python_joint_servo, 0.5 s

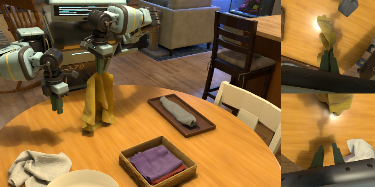R joints 128 52 -79 111 97 -101 -48, 487 -252 136, 1 1 -100, 95 31 2, 24. L joints 156 0 -95 75 125 -96 -4, 463 -61 260, -6 0 -100, -98 -20 6, 2. Torso joints 293. Base. Camera 1450 -469 717, -75 47 -47, 51 86 5
right.servo_j([2.233, 0.915, -1.386, 1.943, 1.686, -1.763, -0.844])
right.gripper.move(0.024)
left.servo_j([2.715, 0.008, -1.651, 1.303, 2.176, -1.667, -0.069])
left.gripper.move(0.002)
torso.move(0.293)
base.move(0.000, 0.000, 0.000)

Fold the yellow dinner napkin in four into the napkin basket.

right.servo_j([2.246, 0.887, -1.411, 1.990, 1.699, -1.741, -0.769])
left.servo_j([2.643, 0.165, -1.662, 1.663, 2.060, -1.522, 0.113])
left.gripper.move(0.003)
